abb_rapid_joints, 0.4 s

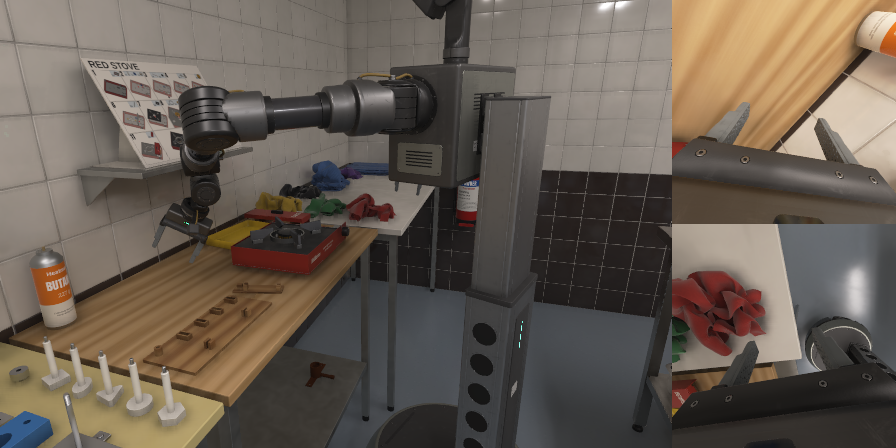R joints 98 59 -119 131 -71 -21 49, 403 -381 133, 16 -7 -98, -93 -34 -13, 76. L joints 91 64 -117 97 -46 -30 73, 573 531 120, 49 24 -84, 56 65 51, 91. Torso joints 874. Camera -444 1059 513, 62 -73 -30, -77 -64 -2
T_ROB_R: MoveAbsJ [98.3,59.1,-118.7,130.6,-70.6,-20.5,49.2], vmax, fine, tool0;
T_ROB_R: g_MoveTo 75.9;
T_ROB_L: MoveAbsJ [91.2,63.9,-116.6,97.3,-45.8,-30.3,73.1], vmax, fine, tool0;
T_ROB_L: g_MoveTo 91.2;
Set_torso [873.9];

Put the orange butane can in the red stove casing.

T_ROB_R: MoveAbsJ [98.3,59.1,-118.8,130.5,-70.6,-20.5,49.1], vmax, fine, tool0;
T_ROB_L: MoveAbsJ [80.5,73.9,-111.8,86.7,-20.1,-24.4,79.0], vmax, fine, tool0;
